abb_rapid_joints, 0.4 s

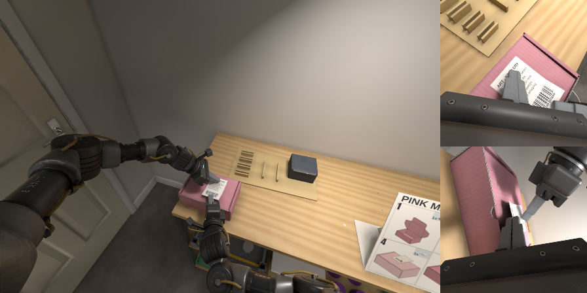R joints 26 -5 -90 74 63 -36 -61, 521 113 98, 93 25 -27, 29 -6 96, 0. L joints 71 29 -102 75 -29 10 -119, 615 104 101, 18 -64 -75, -96 -28 1, 0. Torso joints 891. Base. Camera 133 13 753, 73 11 -68, 16 -99 0
T_ROB_R: MoveAbsJ [25.5,-5.1,-90.3,73.9,63.3,-35.5,-61.2], vmax, fine, tool0;
T_ROB_R: g_MoveTo 0.3;
T_ROB_L: MoveAbsJ [71.2,29.2,-101.7,74.9,-29.3,10.5,-118.7], vmax, fine, tool0;
T_ROB_L: g_MoveTo 0.0;
Set_torso [891.1];
Set_base [0.0,0.0,0.0];

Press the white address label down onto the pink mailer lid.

T_ROB_R: MoveAbsJ [25.8,-5.0,-90.1,74.8,63.5,-36.2,-62.0], vmax, fine, tool0;
T_ROB_R: g_MoveTo 12.5;
T_ROB_L: MoveAbsJ [70.5,28.8,-101.9,73.6,-28.8,10.9,-119.3], vmax, fine, tool0;
Set_base [-0.1,0.0,0.0];
